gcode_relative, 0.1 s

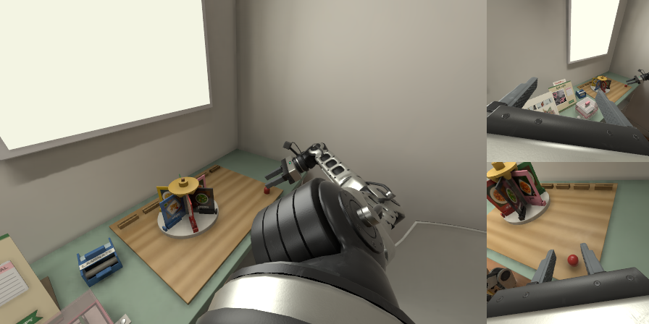R 179 -683 68, 78 20 -59, 25 -97 0, 47. L 304 240 439, 60 -79 -11, -79 -57 -22, 110. Base. Head -70 28. Camera 70 -86 474, 29 -83 -47, -94 -33 0

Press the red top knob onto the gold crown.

T1 G91 G1 X-0.5 Y-0.8 Z-0.3 A0.0 B0.0 C0.2 S47.1
